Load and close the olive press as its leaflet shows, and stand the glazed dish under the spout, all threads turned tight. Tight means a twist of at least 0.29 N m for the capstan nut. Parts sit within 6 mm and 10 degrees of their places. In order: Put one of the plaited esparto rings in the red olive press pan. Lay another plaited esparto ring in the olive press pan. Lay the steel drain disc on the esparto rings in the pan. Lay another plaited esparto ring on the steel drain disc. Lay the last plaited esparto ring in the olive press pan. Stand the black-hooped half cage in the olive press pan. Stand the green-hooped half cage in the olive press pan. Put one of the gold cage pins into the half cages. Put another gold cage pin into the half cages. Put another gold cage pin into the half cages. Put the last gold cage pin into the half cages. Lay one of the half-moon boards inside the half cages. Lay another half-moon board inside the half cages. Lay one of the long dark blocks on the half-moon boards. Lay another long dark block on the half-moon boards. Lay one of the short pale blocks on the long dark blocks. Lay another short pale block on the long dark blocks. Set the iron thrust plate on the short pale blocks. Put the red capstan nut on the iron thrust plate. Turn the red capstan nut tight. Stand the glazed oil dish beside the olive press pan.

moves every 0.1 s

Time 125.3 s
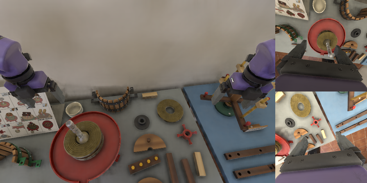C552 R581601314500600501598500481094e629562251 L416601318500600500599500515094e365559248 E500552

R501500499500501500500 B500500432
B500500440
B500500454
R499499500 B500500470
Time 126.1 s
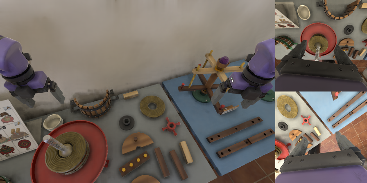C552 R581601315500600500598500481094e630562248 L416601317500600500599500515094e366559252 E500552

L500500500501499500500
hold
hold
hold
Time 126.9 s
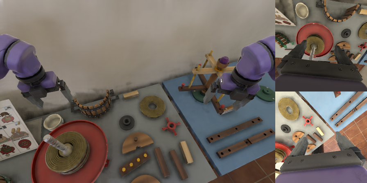C552 R573605316500600500596500471094e628559252 L423605322499600500596501528094e367556256 E500552

R447525511500520500500 L547533527500475499500
R444527512500522501500 L550535528500474499500
R444523518501523501500 L552536528501474499500
R448519525501523501500 L552536528501474499500
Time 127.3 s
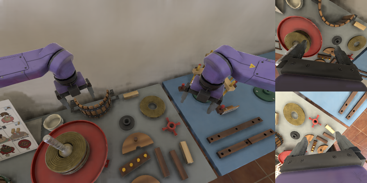C552 R554614322501600500585499447094e621552267 L440618331499600500583501556094e377549274 E500552

R455513536501523501500 L552536528501473499500
R463512544501523501500 L552536529501473498500
R474518547501523501500 L552536529501473499500
R485528546501523501500 L552536529501473499500
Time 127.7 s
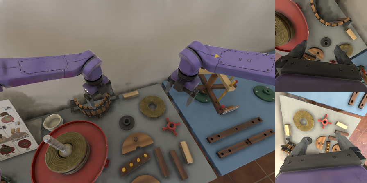C552 R542619336500600500567499425094e608550284 L458631341499600499560501580094e392552291 E500552

R496539543501523501500 L552536528501473499500
R504547540501523501500 L553536528501473499500
R508552539501523501500 L553535528501473499500
R509554539501523500500 L552536528501473499500
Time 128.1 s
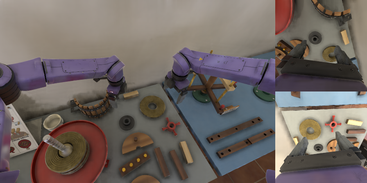C552 R543636351499600499543500410094e601557293 L477643351499600499531501595094e410559304 E500552

R509554539501523500500 L551536528501474499500
R508553538501522500500 L550536528501474499500
R508552535501520500500 L546536526501476499500
R507549530501518500500 L540536522501479499500
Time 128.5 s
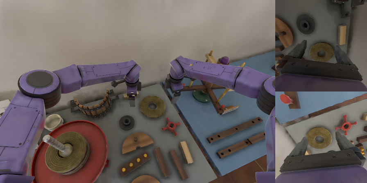C552 R546654363500600499518499402094e593569299 L494656360500600499500501600094e430571309 E500552

R505542520502512500500 L527533515501486500500
R503532511502507500500 L515528508501492500500
R501519504 L505518503
hold
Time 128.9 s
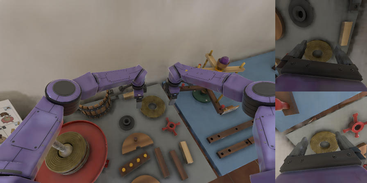C552 R547665367499600500510500400094e588577302 L499665363500600499490501600094e442580309 E500552

hold
hold
hold
hold
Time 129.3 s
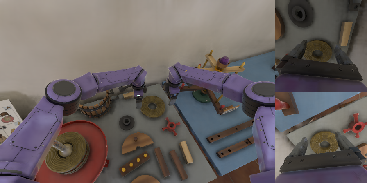C552 R547665367500600501510501400094e588577302 L499665363500600500490500600094e442580309 E500552

hold
hold
R499509499 L501508500
R499518499499500500500 L503518500
R498528498 L505528499
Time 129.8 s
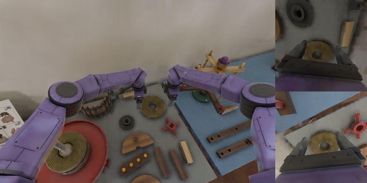C552 R547669367500600500510500400094e587579302 L500669363500600500490500600094e443582309 E500552

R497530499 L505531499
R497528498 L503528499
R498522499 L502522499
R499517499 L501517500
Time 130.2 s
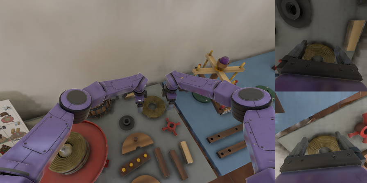C552 R546679367500600500510500400094e583584302 L501678362500600500490500600094e448589306 E500552

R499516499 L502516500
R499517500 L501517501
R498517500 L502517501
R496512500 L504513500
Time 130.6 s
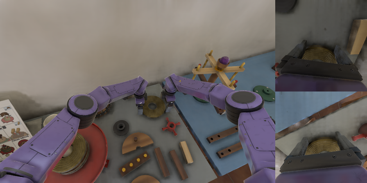C552 R545685367499600500510500400094e581588302 L501684363500600500490500600094e452594304 E500552

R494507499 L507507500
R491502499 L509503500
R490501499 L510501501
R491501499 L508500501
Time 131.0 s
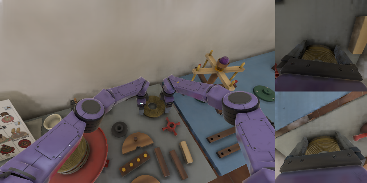C552 R544686367501600500510500401094e579590303 L503686363499600500491500600094e458596302 E500552

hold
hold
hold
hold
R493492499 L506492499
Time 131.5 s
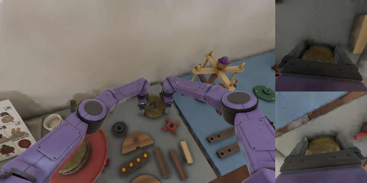C552 R543686367501600500510500401094e578589303 L504686363499600500491500600094e459596301 E500552

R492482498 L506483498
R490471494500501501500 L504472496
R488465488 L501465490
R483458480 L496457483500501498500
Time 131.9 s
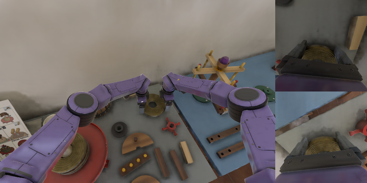C552 R542678365502600501510500400094e582584303 L503678362498600500491500600094e451590305 E500552

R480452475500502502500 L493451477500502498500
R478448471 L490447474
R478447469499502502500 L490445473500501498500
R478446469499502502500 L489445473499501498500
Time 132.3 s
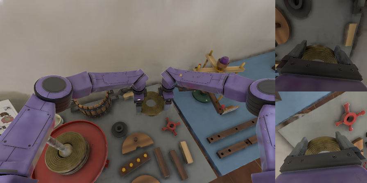C552 R537661357502600501507501400094e590572301 L498661354498600501493499600094e435575309 E500552

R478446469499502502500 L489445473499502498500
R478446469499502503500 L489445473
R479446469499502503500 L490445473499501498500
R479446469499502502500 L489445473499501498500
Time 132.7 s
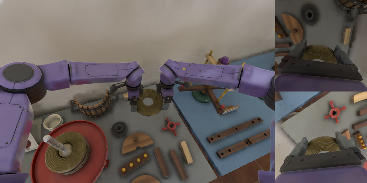C552 R532643347502600501505501400094e594562298 L492643345498600501496499600094e422562307 E500552

R479445469499502502500 L489445473499501498500
R478446470500502502500 L489445473499501498500
R478446470500502502500e504479492 L489446473499501498500
R479446470500502502500 L489446473499501498500
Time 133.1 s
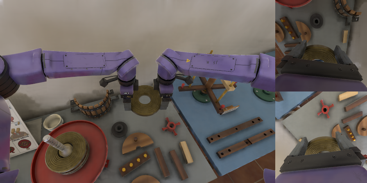C552 R526624337502600500502500400094e596553295 L487624336498600501499499600094e413551302 E500552

R479446470 L490446473499501498500
R480449471500502502500 L490448474499501498500
R481453473 L491452476499501498500
R484462478 L494461480
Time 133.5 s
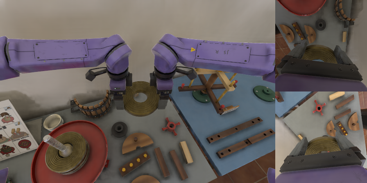C552 R520607327502600500500500400094e595545292 L481607327498600501501499600094e405542296 E500552

R487471484500501503500 L497471486
R490483491 L500483492499500498500
hold
hold
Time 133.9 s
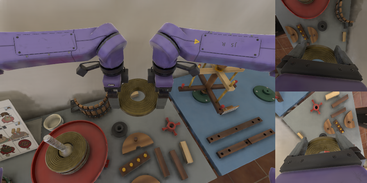C552 R518599323502600500499500400094e595542291 L479600324498600501502500600094e402539293 E500552

hold
hold
hold
B500500501
B499500504
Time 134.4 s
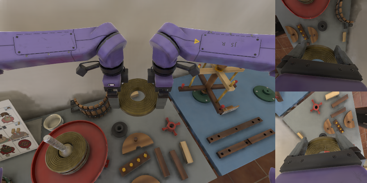C552 R518599323501600500499500400094e595542291 L479599324498600500501500600094e402539293 E500552

B498500507
B498500510
B498500512
B497500514
